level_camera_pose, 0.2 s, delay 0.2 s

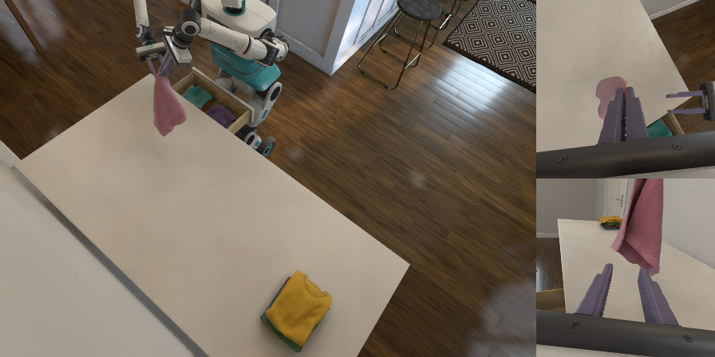R -393 1133 1124, 43 16 -89, -90 0 -43, 40. L -317 916 930, -50 87 2, -47 -29 83, 3. Base. Camera 2128, 8 88 47, 100 -9 0
R402783531543516411410500457040 L421729483450587502453471583003 B500500500

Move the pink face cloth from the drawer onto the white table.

R402784532546514412412500453040 L422729484451587502459475588000
